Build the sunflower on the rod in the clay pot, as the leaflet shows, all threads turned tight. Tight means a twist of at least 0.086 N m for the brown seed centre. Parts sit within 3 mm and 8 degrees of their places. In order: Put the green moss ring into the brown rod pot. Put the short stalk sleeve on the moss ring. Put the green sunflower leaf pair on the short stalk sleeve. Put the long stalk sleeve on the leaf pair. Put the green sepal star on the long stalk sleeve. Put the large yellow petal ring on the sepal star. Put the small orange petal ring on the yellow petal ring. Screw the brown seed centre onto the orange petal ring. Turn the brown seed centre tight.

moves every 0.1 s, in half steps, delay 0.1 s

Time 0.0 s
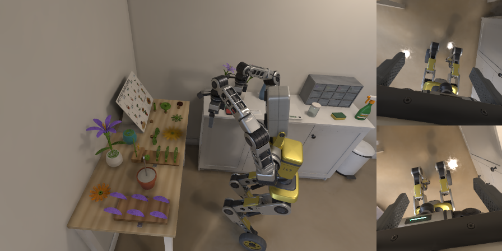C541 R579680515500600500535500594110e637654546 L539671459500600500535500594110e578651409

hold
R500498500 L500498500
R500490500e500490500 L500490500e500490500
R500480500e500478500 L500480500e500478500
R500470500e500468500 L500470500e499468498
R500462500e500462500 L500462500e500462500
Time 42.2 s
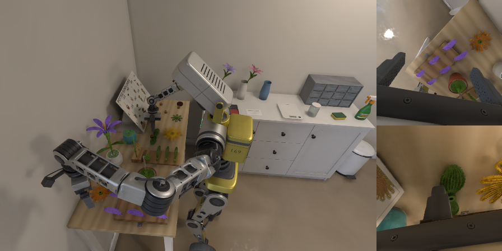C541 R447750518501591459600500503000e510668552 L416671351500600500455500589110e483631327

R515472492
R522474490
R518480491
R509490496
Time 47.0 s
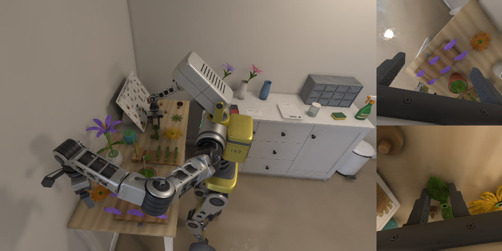C541 R451753528507591459599500517031e511670553 L416671351500600500455500589110e483631327

hold
R500500500
R500500502500500500516
hold
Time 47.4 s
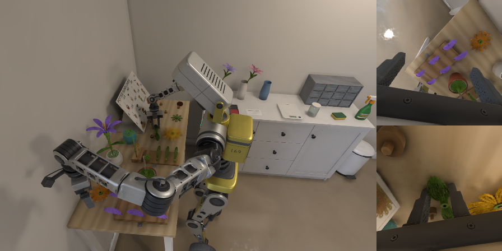C541 R451754528508591460598500518031e510670552 L416671351500600500455500589110e483631327

R500500500
hold
R500502498
R503502487
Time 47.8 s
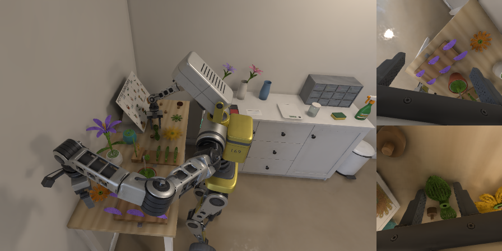C541 R451754528508591460598500518047e510670552 L416671351500600500455500589110e483631327

R506502474
R507500463
R508500459
R509500461
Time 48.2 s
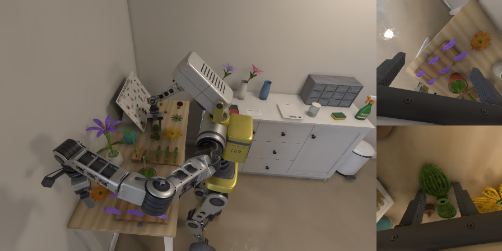C541 R452754522508591460598500518047e511669553 L416671351500600500455500589110e483631327

R506500468
R503500481
hold
hold
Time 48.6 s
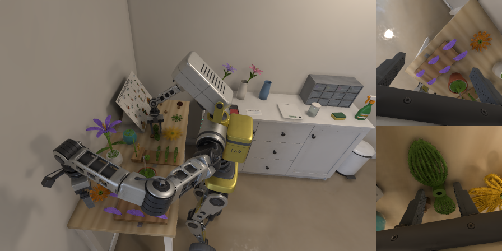C541 R453754517508591460598500518047e511669553 L416671351500600500455500589110e483631327

hold
R500500500500500500473
hold
hold
hold
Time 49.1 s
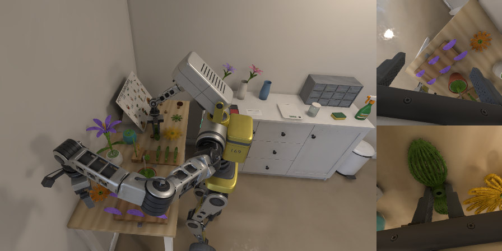C541 R453754517508591460598500518020e511669553 L416671351500600500455500589110e483631327

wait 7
R500484500
R500462500
R501436498
R502416491
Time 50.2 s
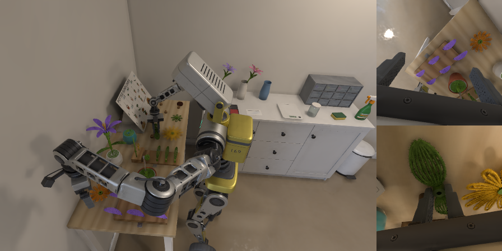C541 R453750517508591460598500518020e512667553 L416671351500600500455500589110e483631327

R502404481
R505404468
R505408453500498500500e504456501
R506414441
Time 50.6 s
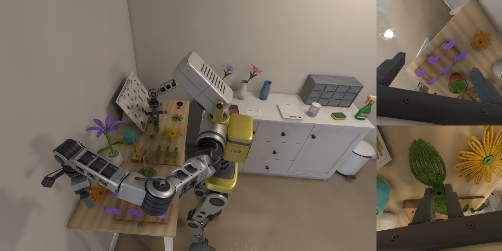C541 R454731513507592460598500518020e515659556 L416671351500600500455500589110e483631327

R508422430500496498500
R510432421
R510440415
R509444411500498500500
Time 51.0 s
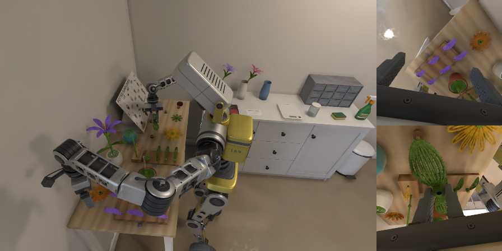C541 R455714498508592461598500520020e513651554 L416671351500600500455500589110e483631327

R509448409498496500500e466466471
R508450407
R510452407498498500500
R507456404498498500500
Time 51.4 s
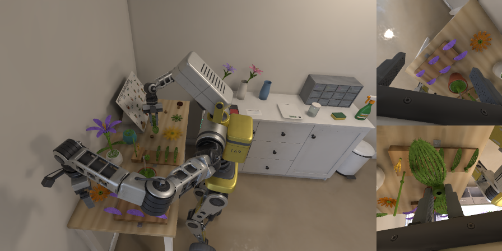C541 R457703479509591461598500522020e506644548 L416671351500600500455500589110e483631327

R504464400498498499500
R502472399e453474442
R501480397498500500500e453474435
R501484397e456476430
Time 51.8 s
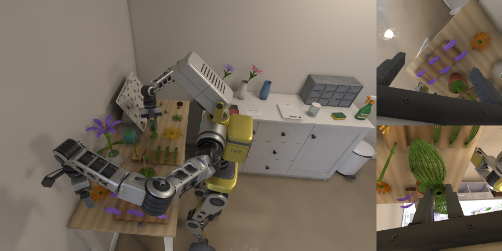C541 R459695458510591460597499523020e496639537 L416671351500600500455500589110e483631327

R500488401500502500500
R500490407500504500500
R501492428500502502500
R501496452
